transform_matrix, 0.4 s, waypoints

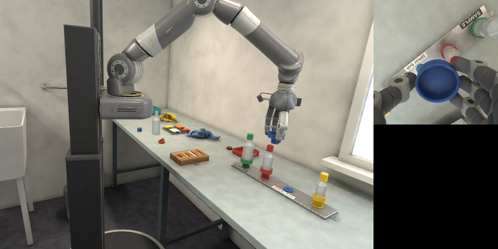R 648 -233 237, 1 4 -100, 43 90 5, 60, tips 0 -40 176, 30 34 178, 0 43 179, -30 33 177. Base. Camera 22 -997 482, 29 92 -25, 96 -28 7
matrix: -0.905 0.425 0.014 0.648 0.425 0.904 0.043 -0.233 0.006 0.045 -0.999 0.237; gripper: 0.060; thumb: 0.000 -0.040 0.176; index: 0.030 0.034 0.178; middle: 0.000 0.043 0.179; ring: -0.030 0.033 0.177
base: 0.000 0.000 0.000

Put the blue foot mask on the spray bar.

matrix: -0.891 0.453 0.026 0.689 0.454 0.890 0.043 -0.291 -0.004 0.050 -0.999 0.173; gripper: 0.045; thumb: 0.000 -0.034 0.175; index: 0.030 0.035 0.178; middle: 0.000 0.034 0.178; ring: -0.030 0.034 0.177
